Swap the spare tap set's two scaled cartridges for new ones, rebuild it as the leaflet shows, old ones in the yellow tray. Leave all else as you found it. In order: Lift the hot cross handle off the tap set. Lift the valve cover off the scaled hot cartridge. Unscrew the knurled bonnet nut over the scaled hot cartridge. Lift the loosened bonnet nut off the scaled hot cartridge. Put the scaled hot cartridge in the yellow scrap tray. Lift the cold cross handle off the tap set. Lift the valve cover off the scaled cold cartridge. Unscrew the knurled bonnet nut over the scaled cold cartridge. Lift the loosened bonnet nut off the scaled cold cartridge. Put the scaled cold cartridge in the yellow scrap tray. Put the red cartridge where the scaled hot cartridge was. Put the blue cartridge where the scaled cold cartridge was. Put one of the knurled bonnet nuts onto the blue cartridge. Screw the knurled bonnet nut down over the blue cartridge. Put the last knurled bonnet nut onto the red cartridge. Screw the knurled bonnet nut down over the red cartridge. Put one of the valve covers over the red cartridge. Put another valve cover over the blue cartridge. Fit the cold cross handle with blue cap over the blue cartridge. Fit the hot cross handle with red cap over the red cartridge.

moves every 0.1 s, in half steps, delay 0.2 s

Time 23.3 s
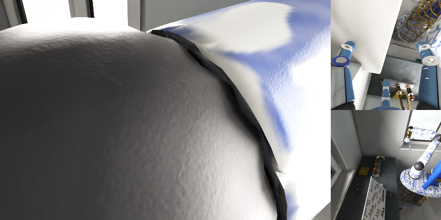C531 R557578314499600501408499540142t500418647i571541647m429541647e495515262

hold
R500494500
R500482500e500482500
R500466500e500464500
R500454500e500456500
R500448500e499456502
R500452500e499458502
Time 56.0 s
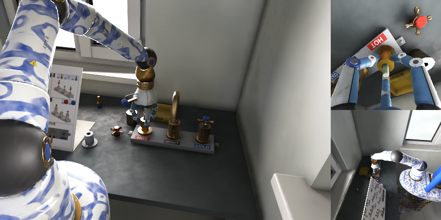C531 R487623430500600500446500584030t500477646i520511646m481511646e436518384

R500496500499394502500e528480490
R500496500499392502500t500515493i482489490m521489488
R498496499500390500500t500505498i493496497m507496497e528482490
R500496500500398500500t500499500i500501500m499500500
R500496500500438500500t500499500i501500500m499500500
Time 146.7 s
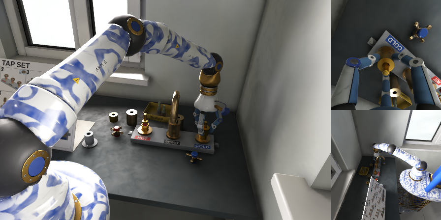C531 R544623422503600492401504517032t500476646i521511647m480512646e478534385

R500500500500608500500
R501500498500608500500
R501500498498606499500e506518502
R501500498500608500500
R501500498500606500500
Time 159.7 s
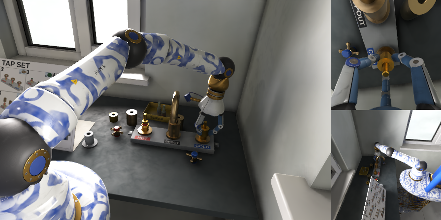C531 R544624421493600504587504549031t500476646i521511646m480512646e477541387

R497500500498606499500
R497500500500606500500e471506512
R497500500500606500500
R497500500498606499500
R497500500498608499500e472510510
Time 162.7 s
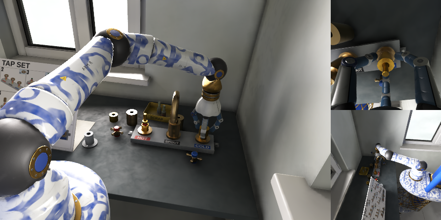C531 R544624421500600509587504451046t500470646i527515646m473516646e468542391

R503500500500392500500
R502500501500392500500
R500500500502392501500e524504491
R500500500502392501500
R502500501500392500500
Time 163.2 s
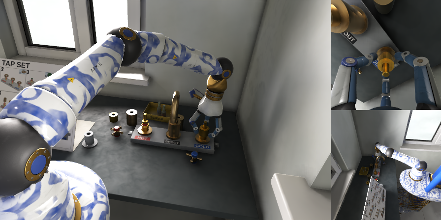C531 R544624421493600506591504541046t500470646i527515646m473516646e476541388

R502498501499392502500
R499496502499400502500t500498500m499500500e511504496
R499482502500438500500
R499466502500478500500
R498446506500488500500
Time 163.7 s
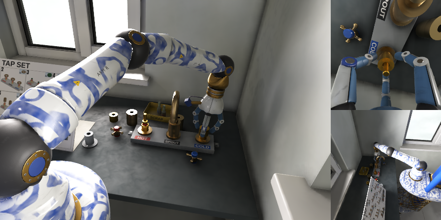C531 R544622422492600498525504597047t500468646i527515646m473516646e479541386

R494434516501482498500
R481428537501478498500
R467430556501476498500
R453440565500476500500
R442452569500476500500e485506508
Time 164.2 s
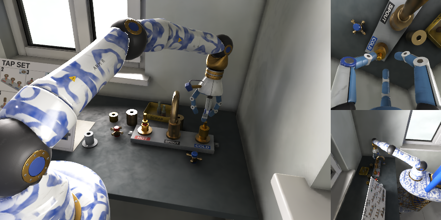C531 R539603431494600497506503600048t500468646i527515646m472516646e478534385

R434462570501476498500e475508513
R426470566501476498500
R420478558501476498500
R414486552501476498500
R410494548503478500500
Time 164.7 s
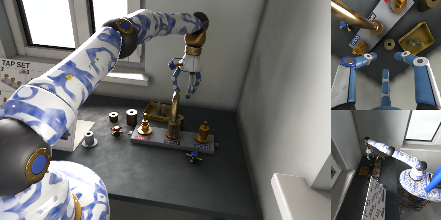C531 R521595447496600496485503599048t500468646i527515646m472516646e470535388

R406500543502478501500
R405506536500476500500e437498511
R404512530501476498500e427494510
R401522522503476500500e422490507
R405526515503476500500
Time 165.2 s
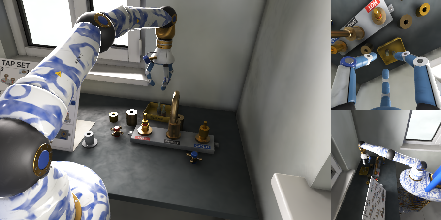C531 R495596458498600497463502593048t500468646i527515646m472516646e454533391

R404532509501476498500
R405540502500476500500
R410548496500476500500
R414552489503476500500
R421558484503476500500
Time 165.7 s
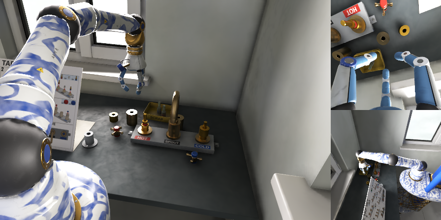C531 R469606460499600497443501582048t500468646i527515646m472516646e434530390

R431562479501476498500e443504490
R449562482501476498500e454510492
R465556482500476500500e471510496
R481544489502478501500e487508499
R491532495503478500500
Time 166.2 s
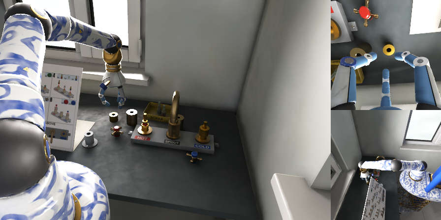C531 R452623455500600499425501566048t500468646i527515646m472516646e420531387

R497516497
R500504500500496500500
hold
hold
R500508500500510500500
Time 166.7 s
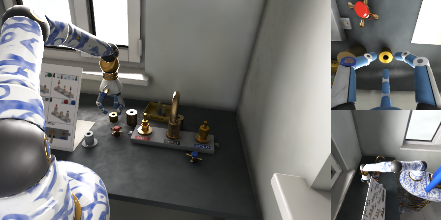C531 R451627455500600500419500558048t500468646i527515646m472516646e420532387

R501520498500518500500t500501500i498499500m502499500
R501528498500512500500t500504500i496498500m504498500
R501532498500504500500
R498526499t500504500i497498500m504498500
R498520499t500503500i497498500m504498500
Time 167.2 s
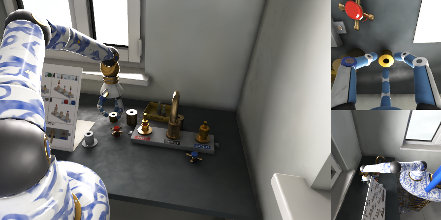C531 R451633455500600500424500565041t500471646i525514646m475514646e420535388

R500510500t500503500i497498500m504498500
Rt500503500i497498500m504498500
Rt500503500i496498500m504498500
Rt500499501i500501500m501500500
Rt500505498i492496497m508495496
Rt500511495i485492492m515491492
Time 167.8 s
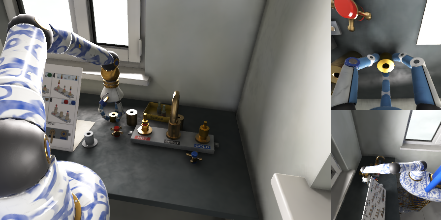C531 R451636455500600500424500565033t500475646i522512647m479512647e420537389

R500496500500498500500t500516493i480488489m520488489
R501482498500488500500i481489490
R502466494500474500500t500514494m519490490
R510450480500468500500e498458485
R522436466500468500500e498442475
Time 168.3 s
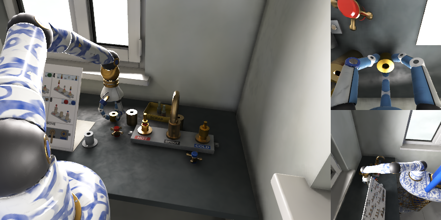C531 R451633454500600500420500560030t500476646i520511645m481511646e420534388

R535430454500468500500e508432470
R550432446499466502500e518430468
R562440445497466500500
R570446444498468499500
R576452450498468499500
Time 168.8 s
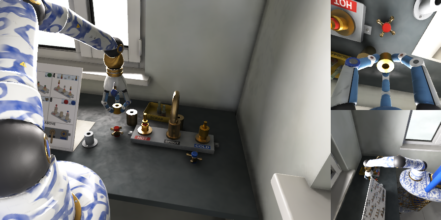C531 R460616443500600501405499532030t500476646i520511645m481511646e424516380

R579460455497468500500e544466483
R576474465499468502500e543478490
R566486476500468500500e541488496
R549500487498468499500e533498502
R531512495498470499500e523504507
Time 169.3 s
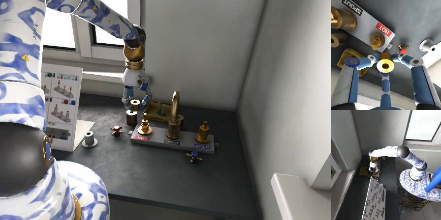C531 R481606431499600501400499501030t500476646i520511645m481511646e435507376

R514510499500482500500
hold
hold
hold
R500514500
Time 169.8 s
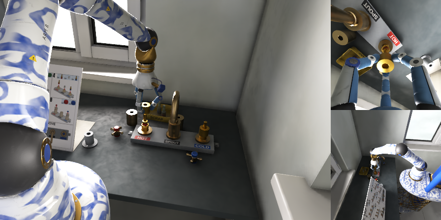C531 R486608430500600500401500483030t500476646i520511645m481511646e439507377

R500530497
R501540498
R500542500
R500542500
R500540497
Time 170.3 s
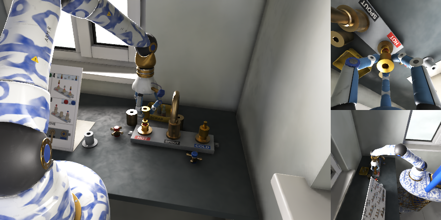C531 R486614430500600500401500483030t500476646i520511645m481511646e440510379

R498532499e497518513
R500526500
R500514500
hold
hold
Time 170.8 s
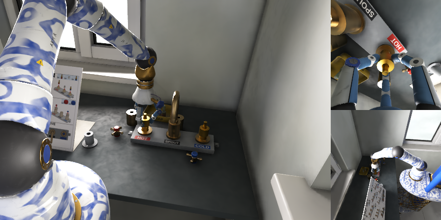C531 R487624430500600500401500484030t500476645i520511645m481511646e440514382

R498502499500544500500i484490492m517491492
R499502502500590500500t500512495i485491493m515492493
R499502502498606499500t500511496i486492494m514492494e468524512
R500502500500606500500t500510496i487493494m513493494
R500502500500606500500i487494495m512493495e472526510
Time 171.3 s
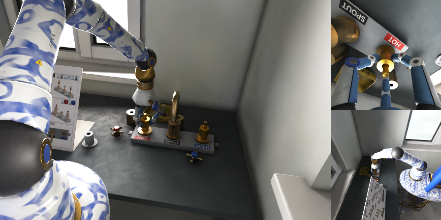C531 R487624430500600500404500526030t500476646i521510646m481511646e436517384

R500502500500608500500t500509496i488494495m511493495
R497502500500606500500
R500502500500606500500t500509497m511493495e475526510
R500502500500608500500
R498502499500608500500i489495496e478526507
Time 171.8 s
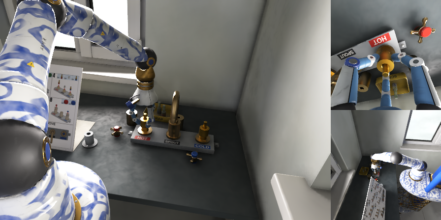C531 R487624430500600500470500595031t500475645i521511646m481511646e430524386

R498502499500608500500m510494496
R498502499500606500500e481526507
R500502500501606498500m510493495
R500502500501608498500
R498502499500606500500e485524505
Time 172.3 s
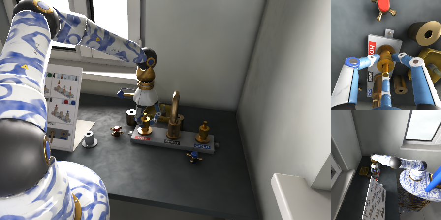C531 R487624430500600500572500569031t500476646i520511646m480511646e425530388

R498502499500606500500
R498502499500608500500e485526505
R498502499500608500500
R498502499500606500500e489522504
R498502499501608498500
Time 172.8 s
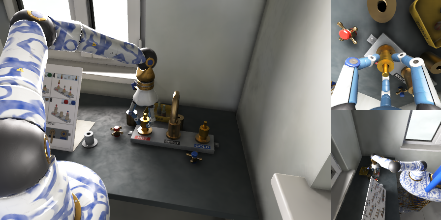C531 R487624430500600500599500486031t500476646i521511646m481511646e421536389

R498502499500608497500e489522504
R498502499500606500500
R498502499500606500500e492522503
R498502499500600500500t500506498i492495497m508495497
R498502499500566500500t500502499i497498499m503498499
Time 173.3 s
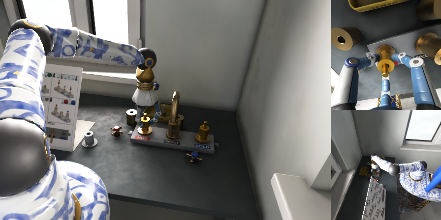C531 R487624430500600500541500409031t500476646i521511646m481511646e419541390

R500502500500520500500t500499500i500501500m499500500
R500502500500462500500t500499500i501501500m499501500e500500500
R500502500499416502500t500499500i501502500m498501500
R500500500499398502500t500498500i502501500m498502500e507486498
R500498500500396500500t500496500i503501500m497502500
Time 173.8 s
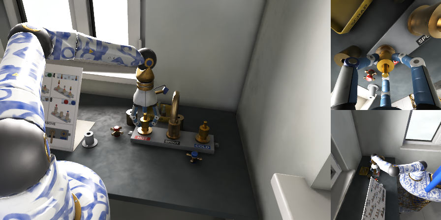C531 R487624430500600500526500403035t500474646i522512646m479512646e419541390

R499498502500392500500t500497500i504501500m497502500e505482497
R500498500500394500500i503502500m496502500
R500498500499392502500e511478496
R501498498499392502500t500499500
R500500500500394500500e511480496
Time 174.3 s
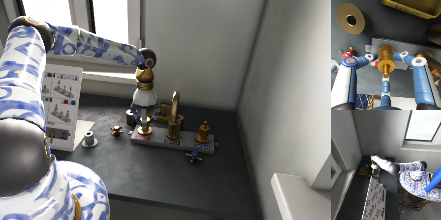C531 R487624430500600500598500481044t500470646i526515646m474515646e421536389

R500500500500394500500
R500498500499394502500e514480496
R500498500499394502500
R500498500500394500500e515478495
R500498500500394500500
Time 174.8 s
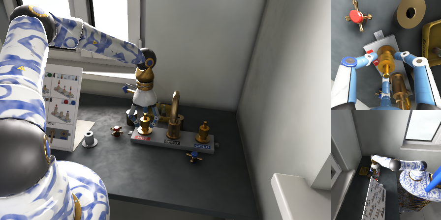C531 R487624430500600500575500566045t500469646i526515646m474515646e425530388

R500500500499394502500e518480495
R502500501499394502500
R500500500499394502500e519478493
R500498500500392500500
R500498500500394500500e521476492
